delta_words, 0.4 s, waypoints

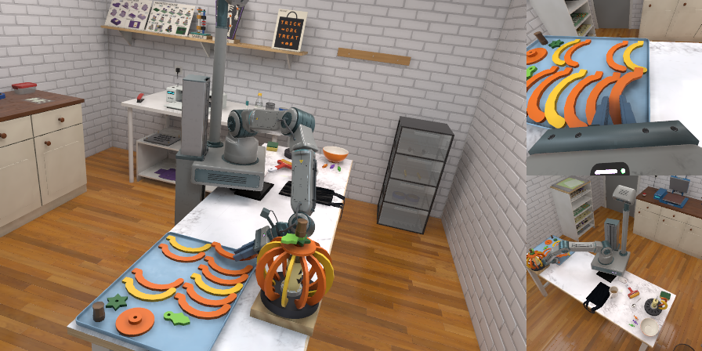R -3 695 1019, -82 58 2, 3 0 100, 19. Base. Camera 738, 4 38 92, 99 -11 0

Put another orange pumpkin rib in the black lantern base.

R right 76 up 53 away 132 tipaway 9 ccw 9 tipright 4 close 19 B500500500
